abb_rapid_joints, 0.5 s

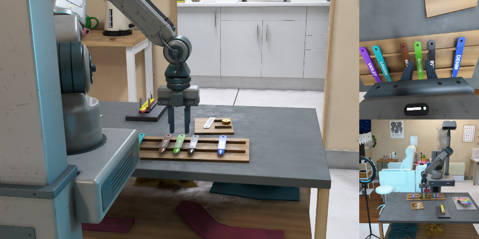R joints -19 51 -58 128 69 44 90, 407 -181 57, 0 0 -100, 4 -100 0, 31. Torso joints 566. Base. Camera -912 -427 508, 94 17 -30, 18 -98 -2
MoveAbsJ [-19.4,50.7,-57.6,127.5,69.1,44.2,90.4], vmax, fine, tool0;
g_MoveTo 31.0;
Set_torso [565.9];
Set_base [0.0,0.0,0.0];

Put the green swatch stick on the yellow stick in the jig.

MoveAbsJ [-16.9,53.0,-53.8,127.2,73.4,42.2,87.3], vmax, fine, tool0;
